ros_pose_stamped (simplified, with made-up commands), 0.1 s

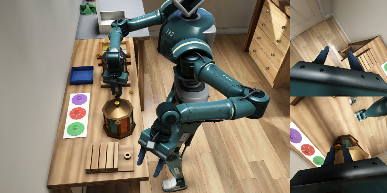R 378 121 160, 0 0 -100, -96 27 0, 24. L 257 622 273, 29 31 -91, 73 -68 0, 60. Base. Camera 300 1080 1033, -5 -73 -69, -100 6 0
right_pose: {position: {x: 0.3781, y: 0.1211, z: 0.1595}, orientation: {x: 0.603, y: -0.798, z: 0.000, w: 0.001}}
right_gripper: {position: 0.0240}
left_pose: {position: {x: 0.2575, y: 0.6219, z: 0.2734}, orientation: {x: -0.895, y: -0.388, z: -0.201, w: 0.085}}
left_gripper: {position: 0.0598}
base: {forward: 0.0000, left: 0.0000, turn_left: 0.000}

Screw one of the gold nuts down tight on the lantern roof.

right_pose: {position: {x: 0.3779, y: 0.1211, z: 0.1586}, orientation: {x: 0.603, y: -0.798, z: 0.000, w: 0.001}}
right_gripper: {position: 0.0177}
base: {forward: 0.0000, left: -0.0001, turn_left: 0.000}
